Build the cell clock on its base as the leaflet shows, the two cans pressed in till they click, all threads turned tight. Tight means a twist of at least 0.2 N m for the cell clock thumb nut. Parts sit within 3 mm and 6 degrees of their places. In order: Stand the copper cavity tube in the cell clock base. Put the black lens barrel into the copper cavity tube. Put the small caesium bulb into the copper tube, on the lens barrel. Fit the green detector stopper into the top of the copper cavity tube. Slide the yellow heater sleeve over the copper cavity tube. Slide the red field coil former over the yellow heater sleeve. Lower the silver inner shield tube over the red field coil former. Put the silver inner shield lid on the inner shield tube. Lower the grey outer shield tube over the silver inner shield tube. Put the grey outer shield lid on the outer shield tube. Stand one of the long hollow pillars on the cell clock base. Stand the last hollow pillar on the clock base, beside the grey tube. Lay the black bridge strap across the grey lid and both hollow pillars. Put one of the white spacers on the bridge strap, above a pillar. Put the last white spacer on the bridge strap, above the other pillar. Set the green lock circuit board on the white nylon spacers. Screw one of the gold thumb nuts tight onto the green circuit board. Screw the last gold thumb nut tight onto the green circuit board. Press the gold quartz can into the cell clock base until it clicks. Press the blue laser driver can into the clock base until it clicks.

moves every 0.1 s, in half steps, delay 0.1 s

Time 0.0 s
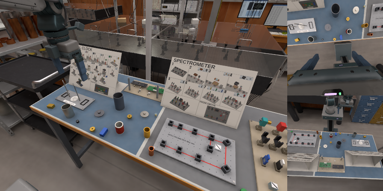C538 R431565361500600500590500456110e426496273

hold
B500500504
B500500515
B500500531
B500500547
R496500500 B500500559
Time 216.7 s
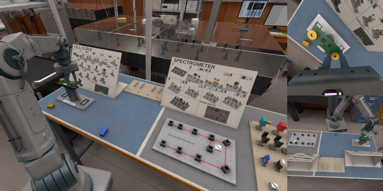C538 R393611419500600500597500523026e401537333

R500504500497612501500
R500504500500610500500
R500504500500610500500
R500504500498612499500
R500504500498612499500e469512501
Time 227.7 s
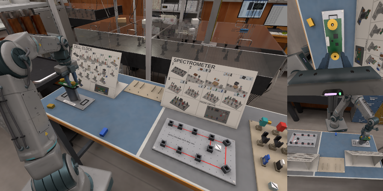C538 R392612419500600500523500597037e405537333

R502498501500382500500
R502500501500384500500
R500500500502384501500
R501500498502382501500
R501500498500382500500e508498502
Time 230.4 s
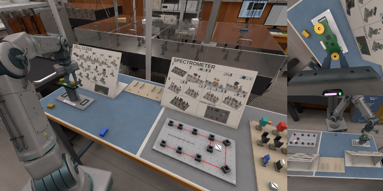C538 R393612419500600500581500559026e403537333

R500500500498618499500
R500500500498618499500
R500500500500618500500e474508499
R500502500500618500500
R500502500498618499500
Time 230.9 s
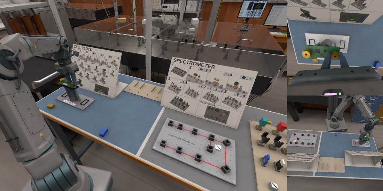C538 R393612419500600500592500460026e397538332

R500502500498618499500
R500502500498618499500
R500502500498618499500e465512499
R500502500498618499500
R500502500499616497500
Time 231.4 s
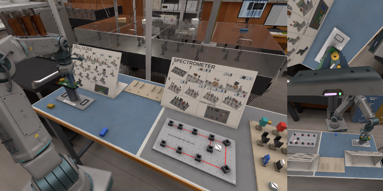C538 R393612419499600500502500400026e389541332

R500502500498616499500
R500502500498618499500e456524503
R500502500498610499500
R500502500498572499500
hold
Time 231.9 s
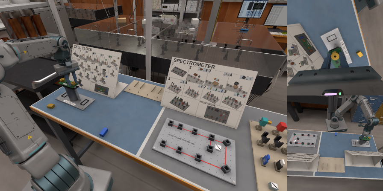C538 R393612419500600500422500437026e381545332

hold
R500502500500500500500
hold
R500502500500498500511
R500502500500488500500
R500500500500472500500
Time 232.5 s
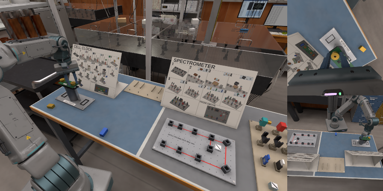C538 R392612419500600500415500447037e380546332

R500498500500436500500
R500500500500404500500
R502500501502386501500
R503500499502384501500e534482498
R501498498502382501500
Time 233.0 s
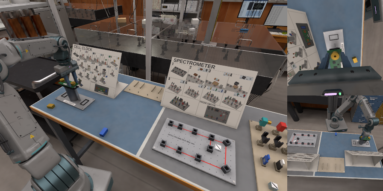C538 R392612419500600500470500405037e388542332

R500500500500382500500
R500500500500382500500
R500498500500384500500
R500498500502382501500
R502498501502382501500e521494501
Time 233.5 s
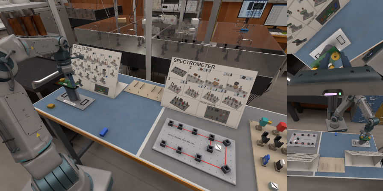C538 R392612419500600500567500425037e396539332

R500500500500382500500
R498500499500384500500
R500500500500384500500
R503500499500382500500
R500500500500382500500
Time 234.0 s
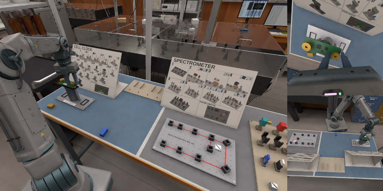C538 R392612419500600500600500509037e400538333

R500500500502382501500
R502500501502382501500
R501500498500382500500e511498501
R500500500500382500500
R498500499500382500500
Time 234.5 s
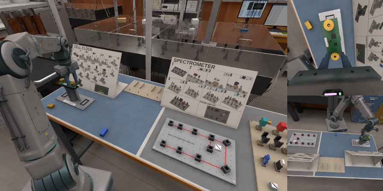C538 R393612419500600500542500591037e405537333

R502498501500384500500
R503498499500384500500
R500500500500382500500
R500500500502382501500
R500500500502382501500
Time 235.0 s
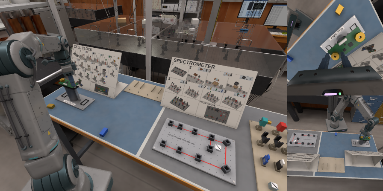C538 R392612419500600499435501576037e410536334

R500500500500390500500e508500502
R500500500500428500500
hold
hold
hold
